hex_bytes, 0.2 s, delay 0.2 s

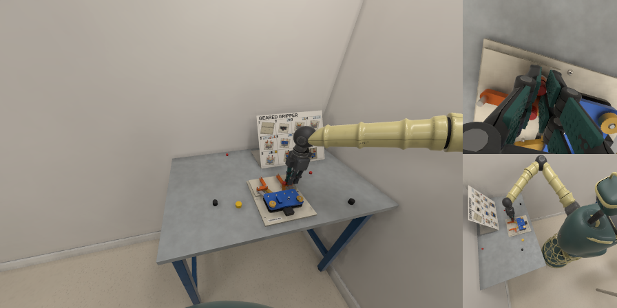R 289 518 538, 0 100 0, 22 0 -98, 10. Base. Camera 576, 0 57 82, 100 0 0

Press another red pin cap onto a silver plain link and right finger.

7F97F47FE800800800FFF800800800
